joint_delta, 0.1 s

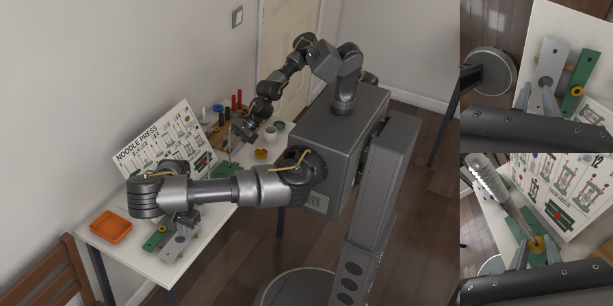R joints 85 42 -117 119 -18 -17 -97, 488 -99 107, 29 64 -71, 91 -41 0, 31. L joints 96 45 -123 121 -63 -10 75, 417 310 71, 0 0 -100, 100 4 0, 24. Torso joints 743. Base. Camera -260 1092 1322, 40 -64 -66, -85 -53 -1

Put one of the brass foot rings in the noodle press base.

R441487482451555500440487 L499499500499501499500500 T501
